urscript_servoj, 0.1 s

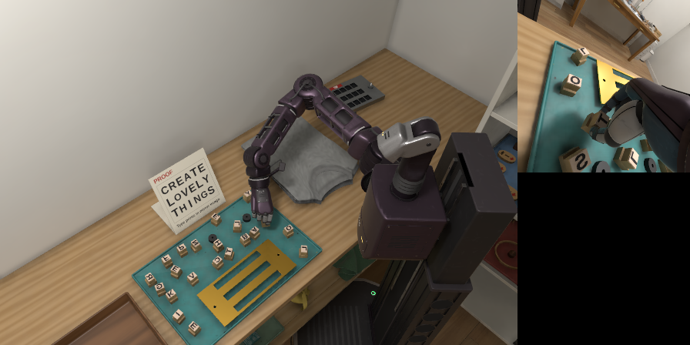R joints 102 58 -120 117 122 -47 -63, 377 -129 54, 0 0 -100, -21 98 0, 10, tips 12 23 104, 12 55 105, 5 37 58, -8 34 52, -17 33 47. Torso joints 589. Base. Camera 384 696 1246, 1 -65 -76, -100 -3 1
servoj([1.7833, 1.0096, -2.0955, 2.0361, 2.1244, -0.8197, -1.1046])
rq_move(222)
set_thumb([0.012, 0.023, 0.104])
set_index([0.012, 0.055, 0.105])
set_middle([0.005, 0.037, 0.058])
set_ring([-0.008, 0.034, 0.052])
set_little([-0.017, 0.033, 0.047])
set_torso([0.589])
set_base([0.000, 0.000, 0.0000])

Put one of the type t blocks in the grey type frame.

servoj([1.8336, 1.0259, -2.0629, 2.0547, 2.1501, -0.8752, -1.0705])
rq_move(255)
set_thumb([0.013, 0.030, 0.102])
set_index([0.013, 0.047, 0.103])
set_middle([0.005, 0.036, 0.055])
set_ring([-0.008, 0.034, 0.051])
set_little([-0.017, 0.033, 0.045])
set_base([0.000, 0.000, 0.0006])
